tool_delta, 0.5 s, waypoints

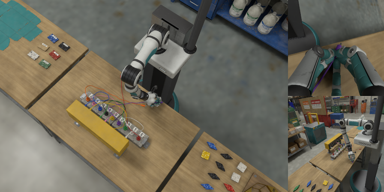R 221 1944 865, 69 72 7, -12 21 -97, 7, tips 0 -11 145, 10 -3 144, 6 9 144, -6 11 145, -11 -5 145. Base. Camera 1965, 5 90 42, 100 -6 0

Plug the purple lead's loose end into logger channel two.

R521493477500500500493t500504498i495502498m497495497r502494496l507504496 B500500500
